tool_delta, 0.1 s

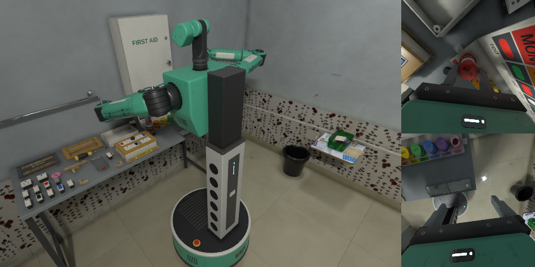R 20 530 1565, 0 100 0, 74 0 67, 110. L -416 768 1436, 1 100 0, 10 0 99, 47. Base. Camera 1605, -2 53 85, 100 3 0

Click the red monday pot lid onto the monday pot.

R500500500500500500500 L500500508500500500491 B500500500
